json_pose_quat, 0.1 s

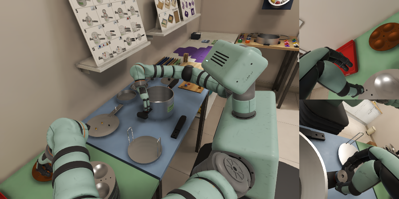R 529 -124 122, -1 1 -100, -66 76 1, 36, tips 13 15 104, 20 63 105, 5 64 105. L 539 388 216, 0 0 -100, -91 -42 0, 44, tips 12 -11 105, 17 -67 105, 3 -68 105. Base. Camera 115 512 685, 43 -71 -56, -87 -49 -5
{"right": {"position": [0.529, -0.124, 0.122], "rotation": [0.002, 0.350, -0.937, -0.006], "gripper": 0.036, "thumb": [0.013, 0.015, 0.104], "index": [0.020, 0.063, 0.105], "middle": [0.005, 0.064, 0.105]}, "left": {"position": [0.539, 0.388, 0.216], "rotation": [0.002, -0.843, 0.537, 0.000], "gripper": 0.044, "thumb": [0.012, -0.011, 0.105], "index": [0.017, -0.067, 0.105], "middle": [0.003, -0.068, 0.105]}, "base": [0.000, 0.000, 0.000]}

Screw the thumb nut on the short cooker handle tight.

{"right": {"position": [0.531, -0.125, 0.127], "rotation": [0.002, 0.559, -0.829, -0.002], "gripper": 0.037, "thumb": [0.013, 0.014, 0.104], "index": [0.020, 0.064, 0.105]}}
